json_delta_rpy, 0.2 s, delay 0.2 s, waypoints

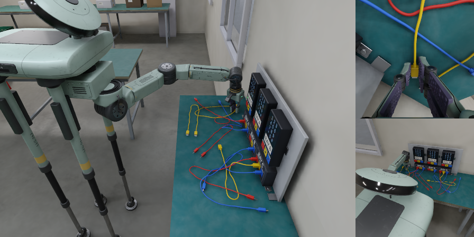R 812 381 23, 12 17 -98, -80 60 0, 15. Base. Camera 673 -767 777, -15 79 -59, 99 17 -2

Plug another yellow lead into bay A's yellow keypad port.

{"arm": {"position": {"x": -5.3, "y": -28.4, "z": 29.8}, "rotation": {"roll": 0.2, "pitch": -0.1, "yaw": -7.0}, "grip": 0.00}, "base": {"forward": -0.3, "left": 0.4, "turn_left": 0.0}}
